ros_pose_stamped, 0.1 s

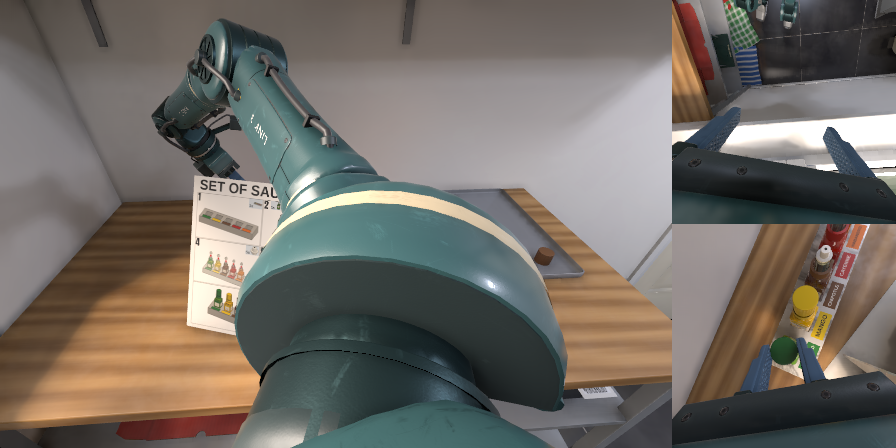R 431 -667 1033, -30 -40 -87, -78 62 -2, 33. L 459 189 1254, 0 0 -100, 0 100 0, 110. Base. Head -76 36. Camera 51 -85 1398, 20 -78 -59, -97 -25 0
right_pose: {position: {x: 0.4306, y: -0.6668, z: 1.0334}, orientation: {x: 0.418, y: -0.871, z: 0.122, w: 0.229}}
right_gripper: {position: 0.0332}
left_pose: {position: {x: 0.4590, y: 0.1888, z: 1.2539}, orientation: {x: -0.001, y: -1.000, z: 0.002, w: 0.000}}
left_gripper: {position: 0.1100}
base: {forward: 0.0000, left: 0.0000, turn_left: 0.000}
head: {pan: -1.322, tilt: 0.633}

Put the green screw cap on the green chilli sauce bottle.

right_pose: {position: {x: 0.4308, y: -0.6678, z: 1.0334}, orientation: {x: 0.418, y: -0.871, z: 0.122, w: 0.229}}
right_gripper: {position: 0.0442}
left_pose: {position: {x: 0.4590, y: 0.1887, z: 1.2540}, orientation: {x: -0.001, y: -1.000, z: 0.002, w: 0.000}}
